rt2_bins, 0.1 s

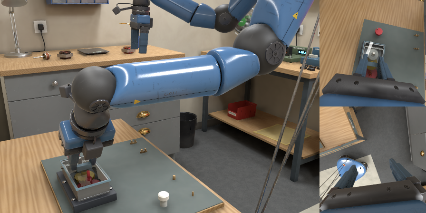R 618 -196 240, 8 2 -100, 56 -83 3, 94. L 567 401 83, 38 -41 -83, -73 -68 0, 31. Base. Camera 267 942 400, 22 -92 -31, -97 -23 -1

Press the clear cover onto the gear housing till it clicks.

0 128 128 128 128 128 128 0 128 128 127 128 128 128 254 128 128 128
